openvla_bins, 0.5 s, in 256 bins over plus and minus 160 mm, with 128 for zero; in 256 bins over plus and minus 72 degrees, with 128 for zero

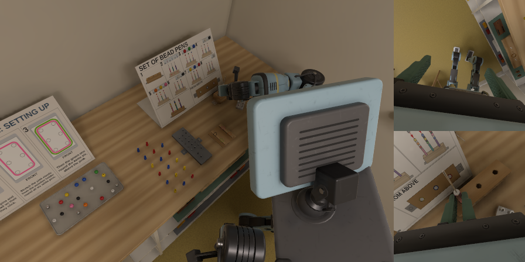R 127 -203 1196, -22 -19 95, 97 -15 20, 11. L 66 324 630, -8 54 84, 10 -83 55, 110. Base. Camera 1741, 8 -55 -83

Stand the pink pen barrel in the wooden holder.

127 135 138 128 128 128 0 128 128 128 128 128 128 255 128 128 128
